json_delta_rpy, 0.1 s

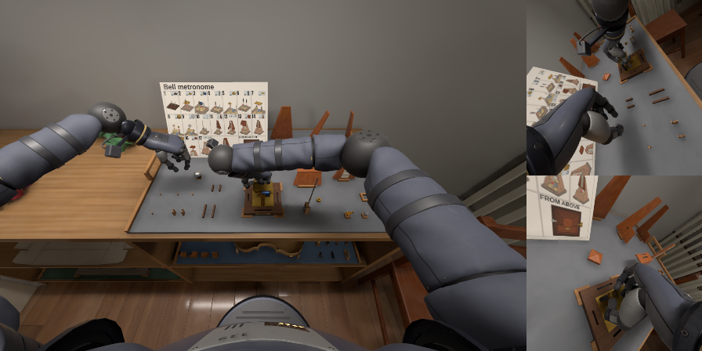R 520 26 900, 0 0 -100, 63 -78 0, 9, tips 18 30 106, 18 64 108, 7 44 73, -10 40 63, -21 39 58. L 532 273 966, 0 0 -100, -26 96 0, 7, tips 15 -31 124, 15 -63 125, 6 -44 74, -10 -40 66, -21 -39 60. Base. Head 0 50. Camera 127 1 1411, 64 0 -77, 0 -100 0

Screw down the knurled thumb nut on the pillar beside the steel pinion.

{"right": {"position": {"x": 0.8, "y": 0.2, "z": 0.3}, "rotation": {"roll": 0.0, "pitch": 0.0, "yaw": 11.8}}}
